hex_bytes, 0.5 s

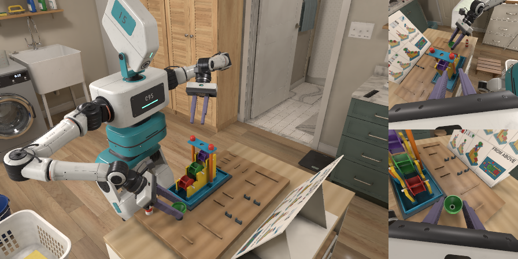R -80 757 735, 70 71 8, 11 0 -99, 55. L -4 575 1047, -16 71 -69, -97 0 22, 34. Camera 832, -2 51 86, 100 3 0

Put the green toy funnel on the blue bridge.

9D67376E48267FF7DAA5D800800800800800800BC5
